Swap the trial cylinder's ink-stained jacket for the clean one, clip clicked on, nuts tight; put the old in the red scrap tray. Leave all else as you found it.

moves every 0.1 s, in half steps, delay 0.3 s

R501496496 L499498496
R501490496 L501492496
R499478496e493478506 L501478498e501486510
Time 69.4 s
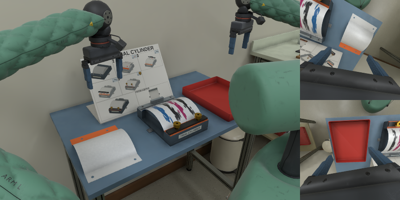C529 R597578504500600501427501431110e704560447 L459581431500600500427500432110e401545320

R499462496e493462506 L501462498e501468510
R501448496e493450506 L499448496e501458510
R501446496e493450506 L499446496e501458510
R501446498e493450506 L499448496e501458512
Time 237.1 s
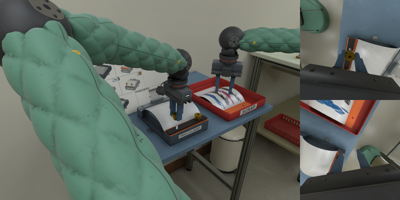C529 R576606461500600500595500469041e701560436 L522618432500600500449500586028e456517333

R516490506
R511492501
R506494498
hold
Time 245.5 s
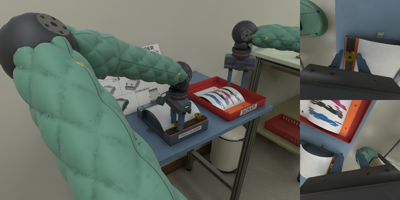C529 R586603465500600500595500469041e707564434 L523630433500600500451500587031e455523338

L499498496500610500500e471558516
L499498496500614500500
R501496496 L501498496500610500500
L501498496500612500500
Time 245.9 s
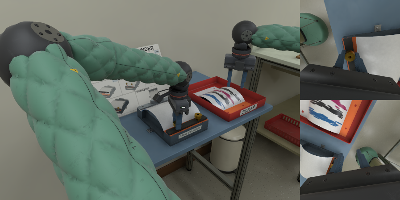C529 R586603465500600500595500469041e707564434 L523630433500600500502500600028e450530338

L501498496500614500500
L501498496500614500500e483552515
L499498496500612500500
L499498496500610500500
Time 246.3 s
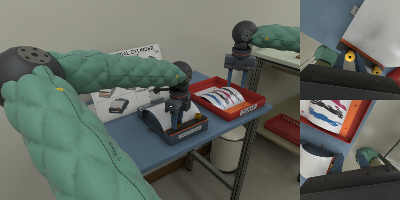C529 R586603465500600500595500469041e707564434 L523630433500600500574500567028e444540339

L499498496500612500500
L499498496500612500500e492546515
L499498496500612500500
L499498496500612500500
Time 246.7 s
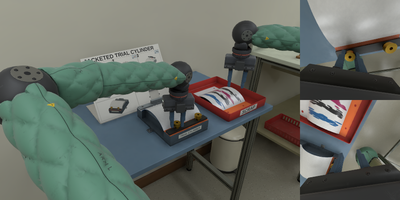C529 R586603465500600500595500469041e707564434 L523630433500600500600500492028e440548340

L499498496498612501500e495540512
L499498496500610500500
L499498496500608500500
L499498496500610500500e499536513
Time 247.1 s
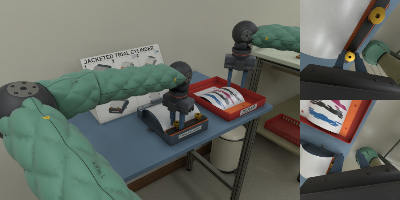C529 R586603465500600500595500469041e707564434 L523630433500600500561500421028e438555341

L497498497500612500500
L497498497500612500500
L497498497500610500500
L499498496500610500500e504530514
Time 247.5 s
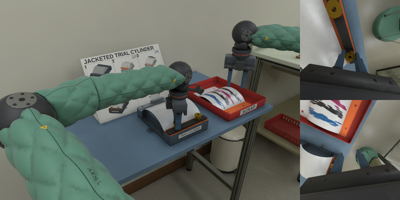C529 R586603465500600500595500469041e707564434 L523630433500600500485500401028e436561341

L499498498500612500500
L499498498500612500500
L499498498500612500500e506526513
L499498498500612500500
